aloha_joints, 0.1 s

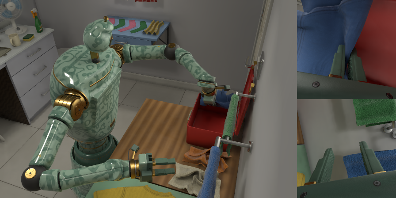R joints 16 75 -8 119 -165 9 -35, 592 -338 221, 91 40 -3, 3 1 100, 46. L joints 111 17 -103 65 -142 113 7, 675 205 124, 21 41 -89, -2 -91 -42, 7. Torso joints 212. Base. Camera 752 -948 1026, -29 74 -61, 94 34 -4
[1.933, 0.305, -1.793, 1.141, -2.485, 1.968, 0.118, 0.07, 0.271, 1.309, -0.132, 2.081, -2.879, 0.151, -0.617, 0.42, 0.212, 0.000, 0.000, 0.000]

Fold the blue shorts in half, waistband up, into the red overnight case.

[1.926, 0.293, -1.796, 1.134, -2.489, 1.967, 0.126, 0.04, 0.268, 1.310, -0.129, 2.082, -2.879, 0.150, -0.616, 0.42, 0.212, 0.000, 0.000, 0.000]
